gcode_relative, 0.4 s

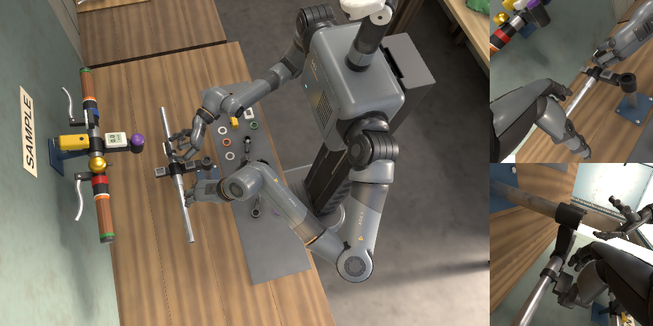R 572 -67 1066, 94 -1 -34, 2 100 2, 56, tips 16 10 124, 27 83 124, 6 83 125, -13 41 66. L 502 146 1105, 1 0 -100, -93 38 -1, 96, tips 17 13 122, 29 -106 123, 6 -107 125, -18 -107 121. Base. Camera 530 531 2210, -14 -39 -91, -96 27 3

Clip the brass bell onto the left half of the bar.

T1 G91 G1 X-44.5 Y42.0 Z27.3 A-2.6 B7.5 C13.3 S46.6
T1 M100 (thumb) -0.2 3.7 -0.1
T1 M100 (index) 0.2 -4.9 0.0
T1 M100 (middle) 0.0 -5.8 0.0
